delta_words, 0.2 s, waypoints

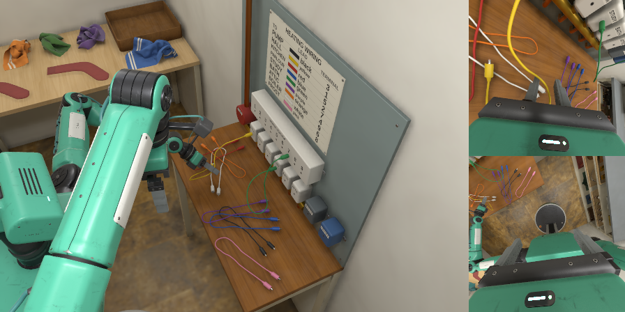R -143 576 456, 0 100 0, 16 0 -99, 110. L -88 1217 1015, 74 65 -15, 33 -55 -77, 31. Base. Camera 2110, 0 74 67, 100 1 0

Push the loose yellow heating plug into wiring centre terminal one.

R right 0 tipaway 0 L left 16 up 2 away 15 tipaway 5 ccw 3 tipleft 4 B500500500
